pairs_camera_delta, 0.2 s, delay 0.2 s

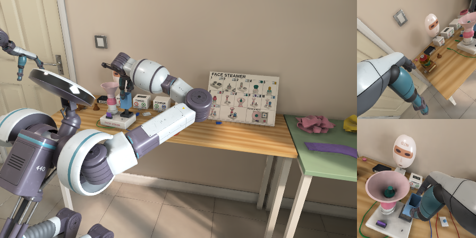R -300 -143 1487, -18 84 51, 33 -44 84, 26, tips 21 25 153, 22 88 154, 9 55 79. L -825 -249 1461, -3 90 44, -47 38 -79, 119, tips 21 14 152, 30 -130 154, 6 -130 154. Base. Camera 722, 3 -90 -44

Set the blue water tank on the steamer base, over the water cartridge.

R: position x=+0 y=+4 z=+2 rotation rx=-0.3 ry=+0.6 rz=-0.2 grip=-15 thumb thumb_x=+1 thumb_y=+14 thumb_z=-2 index index_x=+2 index_y=-14 index_z=-3 middle middle_x=+0 middle_y=+0 middle_z=+0 | L: position x=+0 y=+0 z=+0 | base forward=+0 left=+0 turn_left=+0.0
